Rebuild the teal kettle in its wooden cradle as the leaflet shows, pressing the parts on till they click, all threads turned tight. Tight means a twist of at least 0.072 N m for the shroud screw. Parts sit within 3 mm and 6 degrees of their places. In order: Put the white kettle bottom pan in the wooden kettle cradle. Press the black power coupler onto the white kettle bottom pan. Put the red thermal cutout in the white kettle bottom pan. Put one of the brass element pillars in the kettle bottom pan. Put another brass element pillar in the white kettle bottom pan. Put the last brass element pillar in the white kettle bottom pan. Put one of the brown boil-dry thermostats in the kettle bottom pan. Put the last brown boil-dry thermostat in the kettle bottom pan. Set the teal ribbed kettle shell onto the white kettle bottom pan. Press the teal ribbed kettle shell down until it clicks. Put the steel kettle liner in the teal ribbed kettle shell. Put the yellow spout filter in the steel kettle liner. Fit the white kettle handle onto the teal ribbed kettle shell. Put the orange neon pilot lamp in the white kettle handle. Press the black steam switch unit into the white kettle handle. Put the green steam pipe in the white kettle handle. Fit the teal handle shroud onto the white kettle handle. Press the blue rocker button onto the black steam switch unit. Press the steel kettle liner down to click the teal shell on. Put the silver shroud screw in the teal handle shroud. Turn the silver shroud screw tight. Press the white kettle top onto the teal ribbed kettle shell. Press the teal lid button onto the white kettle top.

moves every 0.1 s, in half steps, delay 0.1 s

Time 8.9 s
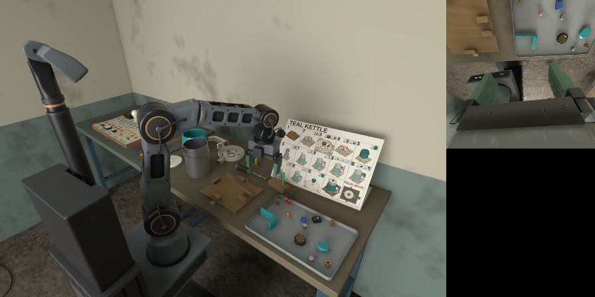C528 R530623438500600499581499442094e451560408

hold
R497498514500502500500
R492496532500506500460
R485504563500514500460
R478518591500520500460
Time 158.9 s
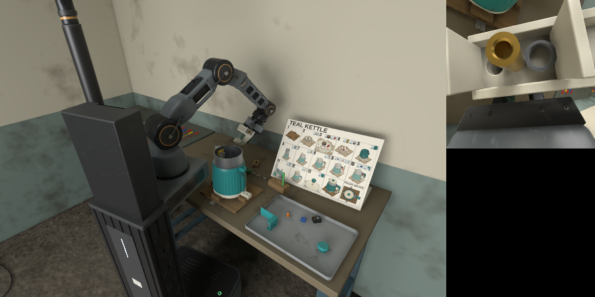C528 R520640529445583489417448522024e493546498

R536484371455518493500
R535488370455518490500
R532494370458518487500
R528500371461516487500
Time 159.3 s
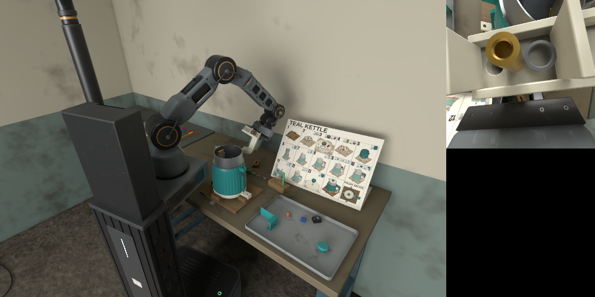C528 R527637502446579471420464548024e495542488

R524508369464514487500
R517520370467512487500
R506534377468510486500
R488562402474508489500
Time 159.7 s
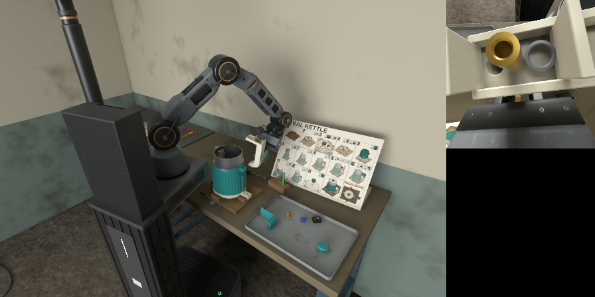C528 R531638475449575457424485563024e498541479

R473584435481506491500
R467578473487504495500
R472556499494502497500
R483530508
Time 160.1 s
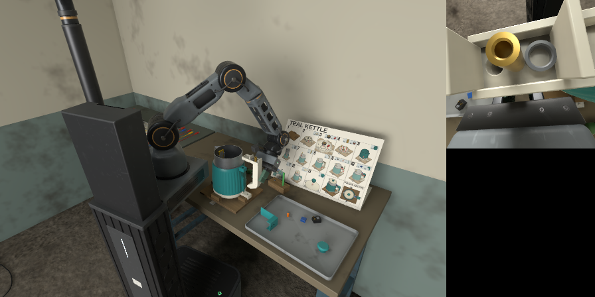C528 R526653460451570449427499568024e504548476

hold
hold
hold
hold
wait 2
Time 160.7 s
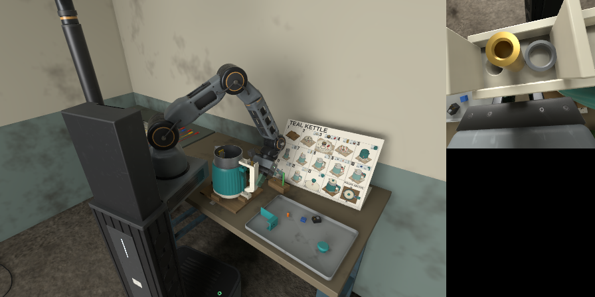C528 R524657461451571448427500568024e505549477

R500508503
R497516506
R498518504
R499514501
R500512500
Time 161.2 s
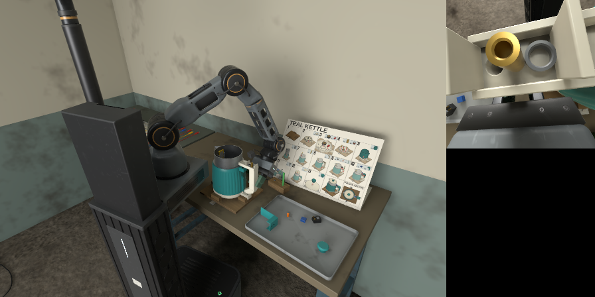C528 R524659462451570448427500568024e506551477

R500512500
R500512500
R500512500
hold
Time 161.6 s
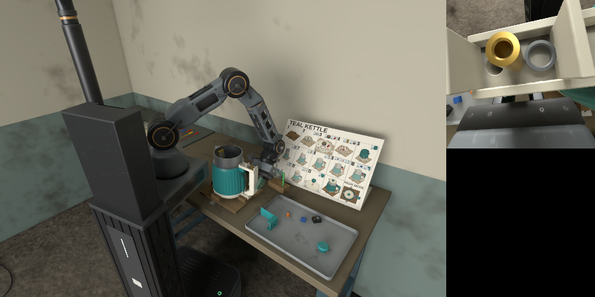C528 R523662462452571449427500568024e507553478

hold
hold
hold
R500506500497500500500
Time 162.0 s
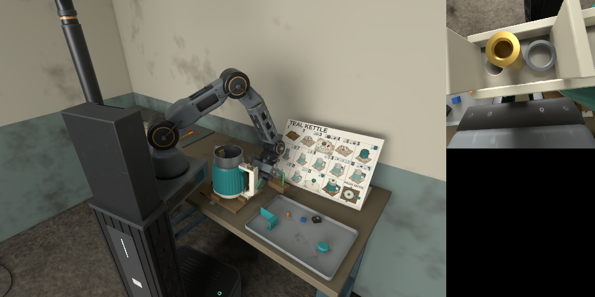C528 R523662462451571449427500568024e507553478

R499510501496500498500
R499512501496500496500
R499516501495500494500
hold
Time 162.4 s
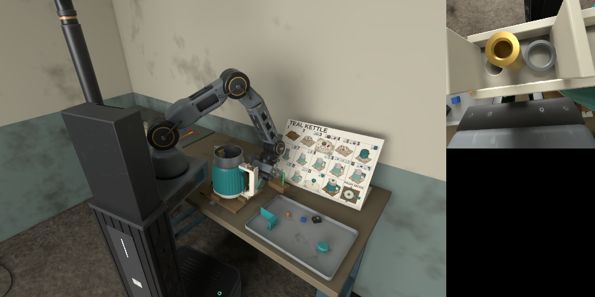C528 R523663462452571448427499568024e507554478

hold
hold
R497514503
R497512503
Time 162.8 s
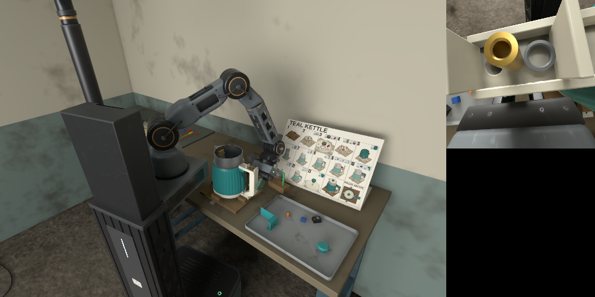C528 R524663462452571448427500568024e507554478

R499504501497500497500
R500500500500500500500
R500500500
R500500500500500500510
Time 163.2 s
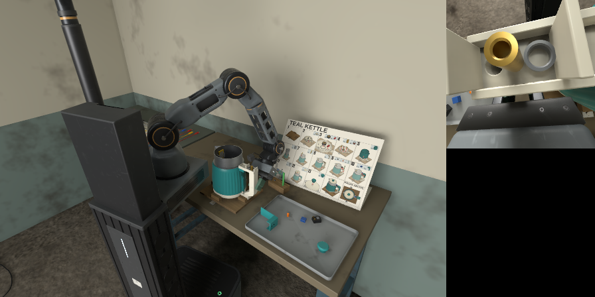C528 R523663462452571448427500568024e507553478

hold
hold
hold
hold
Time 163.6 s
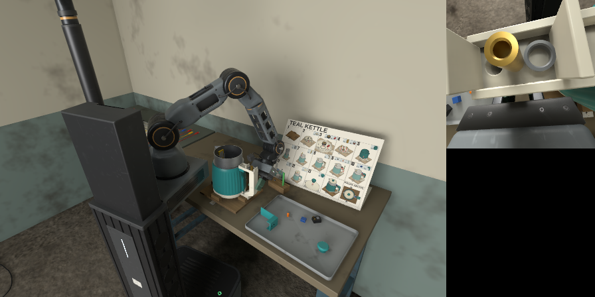C528 R523663462452571448427500568024e507553478

hold
hold
hold
hold
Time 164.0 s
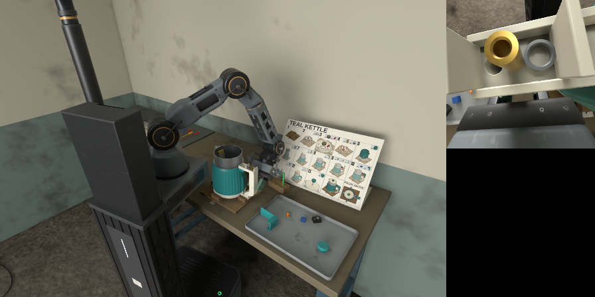C528 R523663462452571448427500568034e507553478

hold
R507484507501500499500
R514468515504500496500
R519458521512500489500
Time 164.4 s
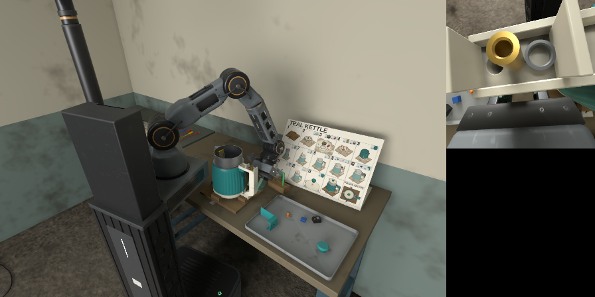C528 R524661462452571448427500568034e506553478

R519456521519500482500
R522456524528500474500
R525460521535500470500
R534470507532496481500
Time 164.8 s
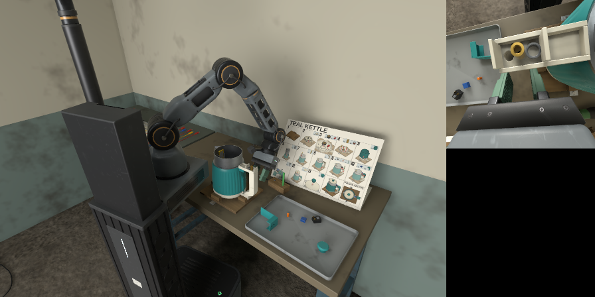C528 R528652467462583459427500568034e500542476

R543482488527490497504
R552498474541478506500
R550506465559466508500
R544512462566460504500
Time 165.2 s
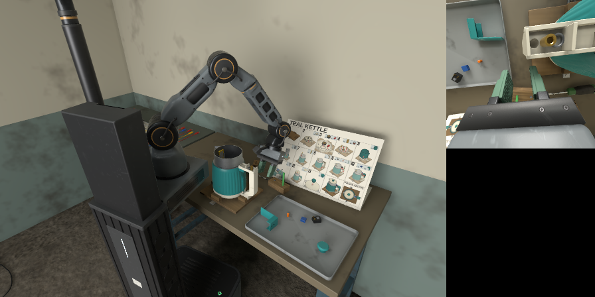C528 R537648466470593479421488561034e497537469

R537516463569458499500
R531522463568458491500
R529526457569458486500
R526532454567458481500
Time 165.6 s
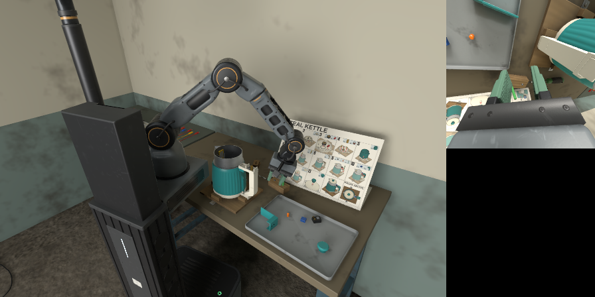C528 R545652458471594517408467524038e502542455

R526538452567460476500
R528550447566464469500
R528560445561470466500
R523560457542480475500
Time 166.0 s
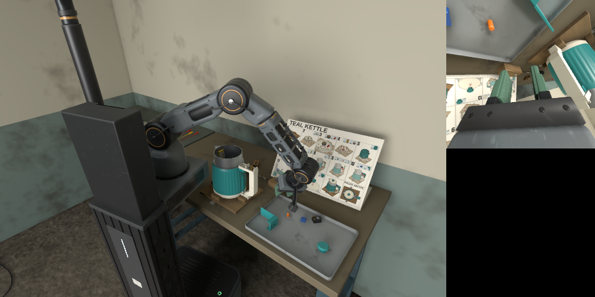C528 R551661446477579558403487480038e509563434

R517550477523488484500
R510528493
hold
R500502500500500500500
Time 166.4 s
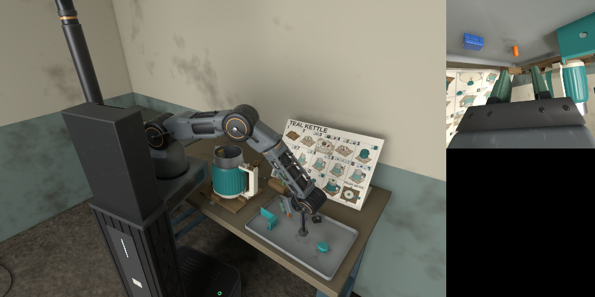C528 R554670441480571568404500471038e510574430

hold
hold
hold
hold
hold
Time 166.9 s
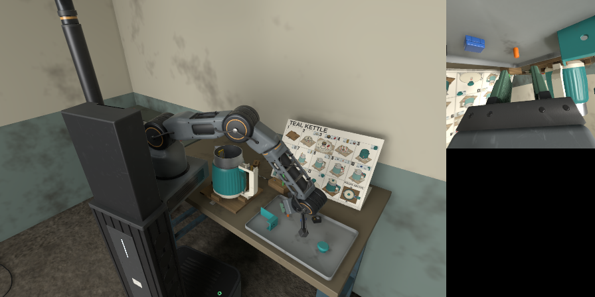C528 R554670441480571568404500471038e510574430

R500514506
R501526510
R501532507
R500526503
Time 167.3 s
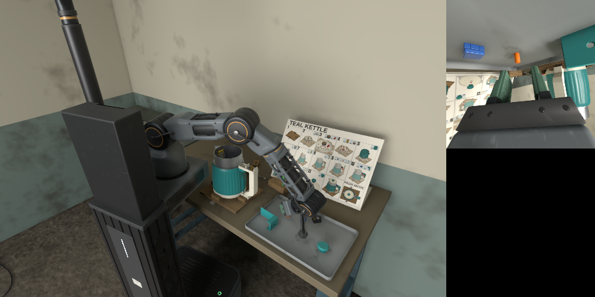C528 R554674442480571568404500471038e511576431

R499514501
R500504500
hold
R500500500499500501495
R500500500
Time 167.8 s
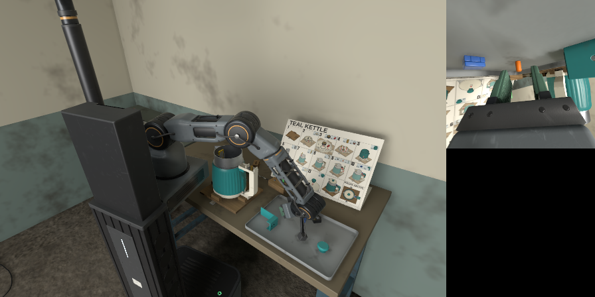C528 R554676442480571568404500471038e511579431

R500500500500500500500
R500500500500500500495
hold
R500500500500500500495
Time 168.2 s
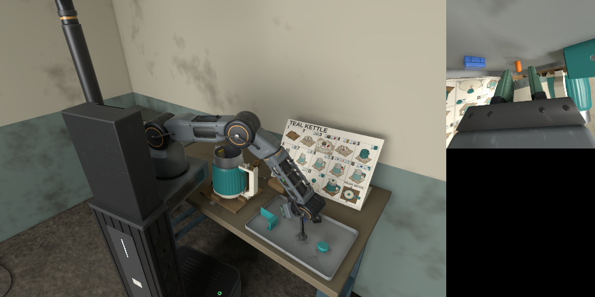C528 R554676442479571568404499471028e511579431

hold
R500500500500500500495
hold
R500500500500500500495
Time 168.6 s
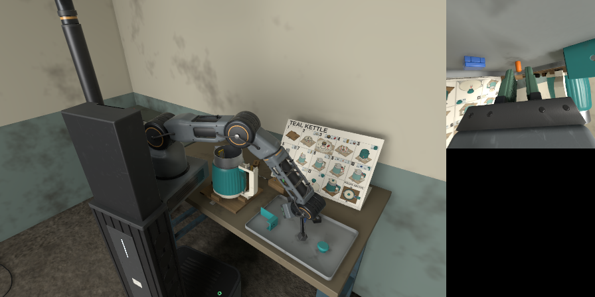C528 R554676442480571568404500471018e511579431

hold
R500500500500500500496
hold
R500500500500500500497
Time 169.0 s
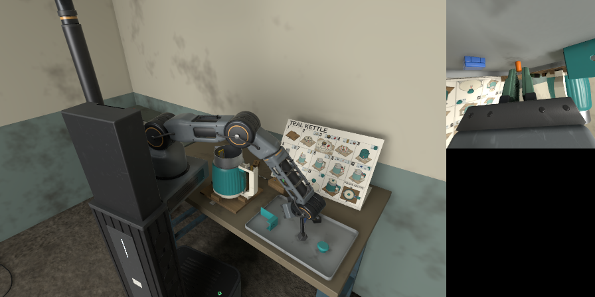C528 R554676442480571568404500471009e511579431

hold
hold
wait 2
R500482500
R499464501
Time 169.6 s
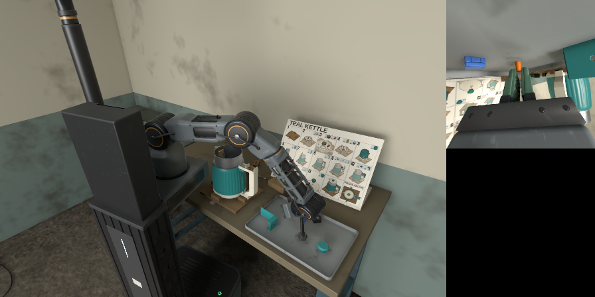C528 R554676442480571568404500471008e511579431

R497452503
R491446505500496500500
R480426513500490500500
R464406523499486499500
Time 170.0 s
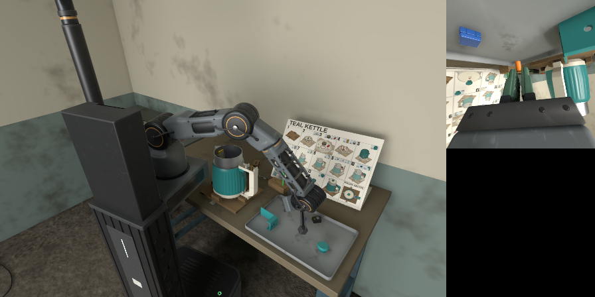C528 R553667443479571567404500471008e510571432

R451398532499482499500
R445400537500478500500
R439406540499474501500
R433410543499472501500
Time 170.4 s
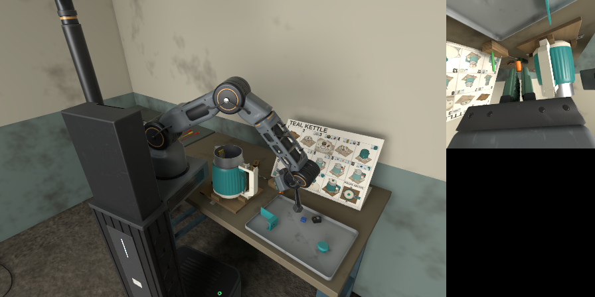C528 R544647449472572564409500459008e503550437

R429414547501472501500
R423422549501470501500
R419436553501466501500
R417454555503466503500
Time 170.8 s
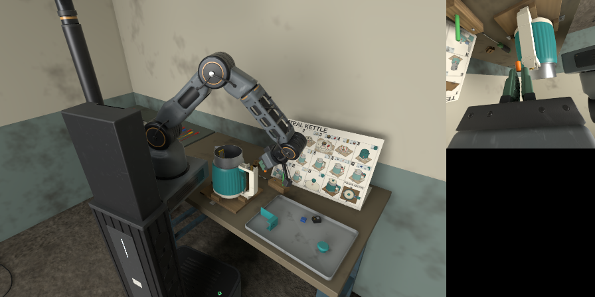C528 R530629458460572556419500442008e492533446

R439492540503476503500
R467524520503486503500
R487526507
hold
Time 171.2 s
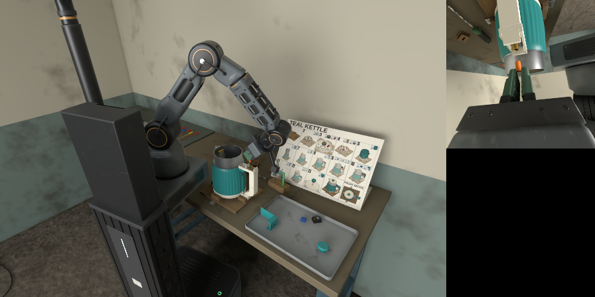C528 R517626467449571549430500428008e487528452

hold
hold
hold
hold
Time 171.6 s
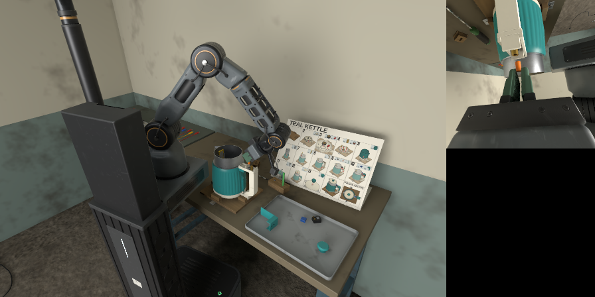C528 R516627467449571549431500428008e487528452

hold
R501520501
R500538503
R500534503
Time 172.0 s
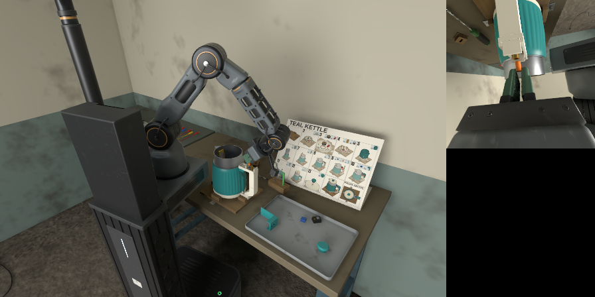C528 R516630467449570549431500428008e488529452

R501520501
hold
hold
hold
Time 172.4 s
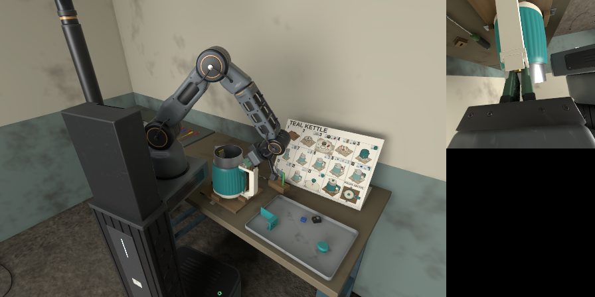C528 R517634467448570549431500428008e491531452

hold
hold
R500500500
hold
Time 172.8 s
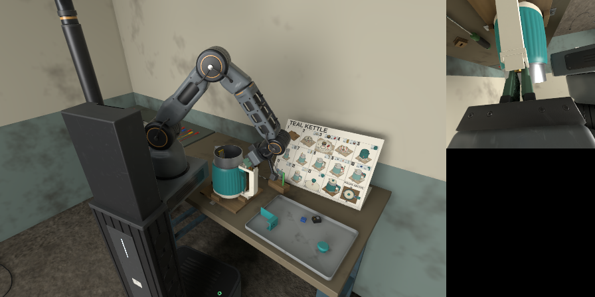C528 R516634468448570549431500428008e491531452

hold
hold
hold
hold
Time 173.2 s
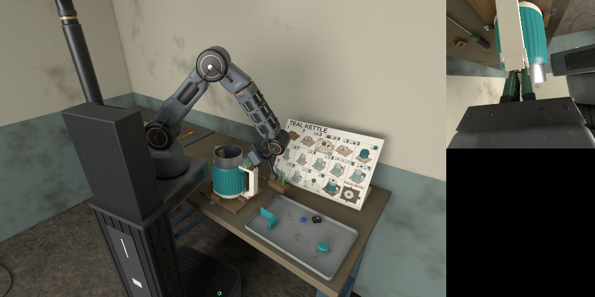C528 R516634468449570549431500428008e491531452

hold
hold
R500500500500500500505
hold
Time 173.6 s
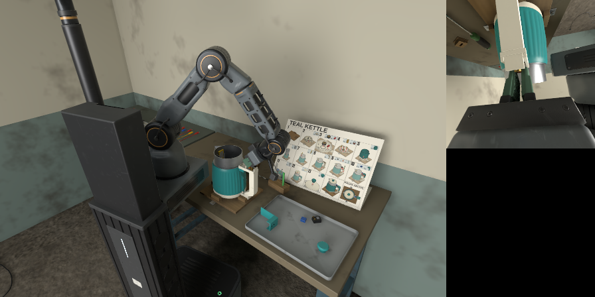C528 R516634468449570549431500428008e491531452

hold
hold
hold
hold
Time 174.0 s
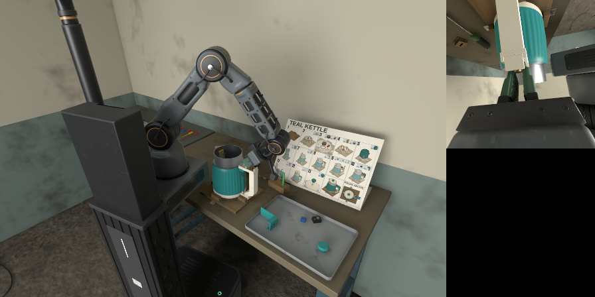C528 R516634467449570549431500428013e491531452

hold
hold
R500492500
R501482501
